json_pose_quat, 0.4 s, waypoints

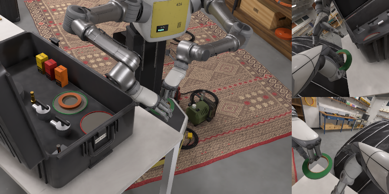R 658 -366 257, -16 31 -94, 82 56 4, 104, tips 7 -23 126, 25 125 127, 6 126 128, -11 126 123. L 584 -261 221, 3 -6 -100, -57 82 -7, 11, tips 16 -36 134, 26 -63 135, 7 -64 135, -11 -47 60. Camera 1631 -963 1316, -65 37 -66, 44 89 7
{"right": {"position": [0.658, -0.366, 0.257], "rotation": [0.146, -0.455, -0.872, -0.100], "gripper": 0.104, "thumb": [0.007, -0.023, 0.126], "index": [0.025, 0.125, 0.127], "middle": [0.006, 0.126, 0.128], "ring": [-0.011, 0.126, 0.123]}, "left": {"position": [0.584, -0.261, 0.221], "rotation": [0.007, -0.300, 0.953, -0.032], "gripper": 0.011, "thumb": [0.016, -0.036, 0.134], "index": [0.026, -0.063, 0.135], "middle": [0.007, -0.064, 0.135], "ring": [-0.011, -0.047, 0.060]}}

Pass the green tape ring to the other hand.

{"right": {"position": [0.620, -0.315, 0.221], "rotation": [0.146, -0.460, -0.871, -0.097], "thumb": [0.007, -0.024, 0.127], "middle": [0.006, 0.125, 0.128]}, "left": {"gripper": 0.000, "thumb": [0.017, -0.050, 0.130], "index": [0.024, -0.054, 0.132], "middle": [0.007, -0.057, 0.132]}}
